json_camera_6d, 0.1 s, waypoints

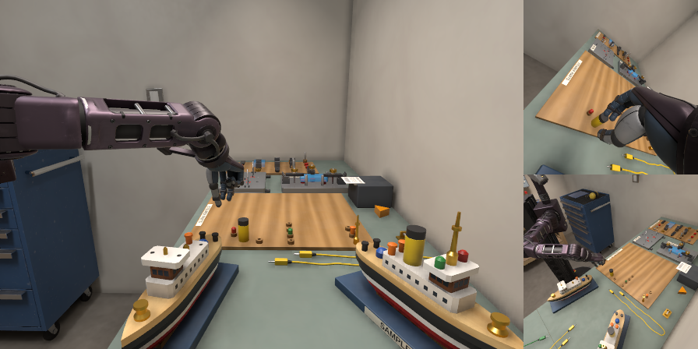R -85 52 667, 2 95 31, 32 -31 90, 22, tips 13 22 104, 20 56 105, 5 57 106, -8 34 55, -18 32 50. Base. Camera 357, -1 -97 -26
{"arm": {"position": [-0.085, 0.052, 0.667], "rotation": [-0.946, -0.079, 0.315, 0.324, -0.305, 0.896], "gripper": 0.022, "thumb": [0.013, 0.022, 0.104], "index": [0.020, 0.056, 0.105], "middle": [0.005, 0.057, 0.106], "ring": [-0.008, 0.034, 0.055], "little": [-0.018, 0.032, 0.050]}, "base": [0.000, 0.000, 0.000]}

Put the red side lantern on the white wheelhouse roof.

{"arm": {"position": [-0.071, 0.064, 0.734], "rotation": [-0.993, 0.004, 0.119, 0.112, -0.314, 0.943], "gripper": 0.023, "thumb": [0.013, 0.022, 0.105], "index": [0.020, 0.056, 0.105], "middle": [0.005, 0.057, 0.106], "ring": [-0.008, 0.034, 0.055], "little": [-0.017, 0.032, 0.051]}, "base": [0.000, 0.000, 0.000]}
